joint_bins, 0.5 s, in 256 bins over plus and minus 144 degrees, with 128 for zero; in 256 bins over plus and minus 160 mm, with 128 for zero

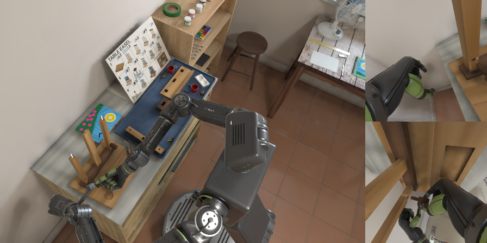R joints 82 -2 -105 83 41 -32 -123, 504 252 104, 52 85 -1, -2 1 -100, 4, tips 16 33 124, 16 60 125, 7 44 65, -10 42 58, -22 41 53. L joints 102 68 -121 96 51 -33 66, 572 386 83, 19 -9 -98, -97 -16 -17, 36, tips 15 -12 124, 15 -81 125, 6 -44 74, -10 -40 66, -21 -39 60. Torso joints 421. Base. Camera 84 483 1276, 19 -51 -84, -87 -49 10

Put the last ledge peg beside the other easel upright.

127 129 129 127 129 130 126 0 128 128 128 128 128 128 128 128 128 128 128 128 128 128 128 128 128 128 128 128 128 128 95 128 128 128 128 128 128 128 128 128 128 128 128 128 128 128 127 128 128 128
